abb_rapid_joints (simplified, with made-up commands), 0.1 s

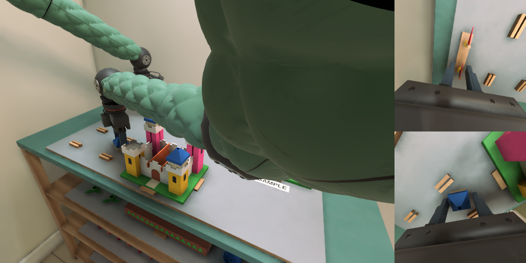R joints 48 -11 -79 61 -136 84 98, 671 354 40, 0 0 -100, -47 -88 0, 56. L joints 73 37 -109 51 97 -58 -74, 934 469 57, 0 0 -100, -100 -1 0, 26. Torso joints 911. Base. Camera 259 -134 441, 78 37 -51, 46 -89 5
T_ROB_R: MoveAbsJ [47.6,-10.7,-79.3,60.6,-135.8,83.7,97.7], v10, fine, tool0;
T_ROB_R: g_MoveTo 56.2;
T_ROB_L: MoveAbsJ [72.6,36.7,-108.7,51.2,97.0,-58.3,-74.3], v10, fine, tool0;
T_ROB_L: g_MoveTo 26.0;
Set_torso [911.2];
Set_base [0.0,0.0,0.0];

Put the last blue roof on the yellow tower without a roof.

T_ROB_R: MoveAbsJ [47.6,-10.8,-79.3,60.5,-135.8,83.8,97.7], v10, fine, tool0;
T_ROB_R: g_MoveTo 40.2;
